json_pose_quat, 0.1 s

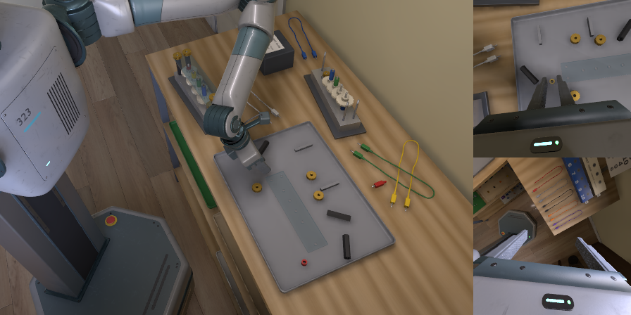R 332 -502 1227, 0 0 -100, 0 -100 0, 128. L 512 231 809, 33 27 -90, 63 -78 0, 26. Base. Camera 643 -458 1789, -17 57 -80, 97 26 -2
{"right": {"position": [0.332, -0.502, 1.227], "rotation": [0.002, -1.000, 0.000, 0.001], "gripper": 0.128}, "left": {"position": [0.512, 0.231, 0.809], "rotation": [0.073, -0.920, -0.325, -0.206], "gripper": 0.026}, "base": [0.000, 0.000, 0.000]}

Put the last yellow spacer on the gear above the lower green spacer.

{"right": {"position": [0.332, -0.503, 1.227], "rotation": [0.001, -1.000, 0.000, 0.001]}, "left": {"position": [0.512, 0.231, 0.804], "rotation": [0.071, -0.920, -0.325, -0.206]}}
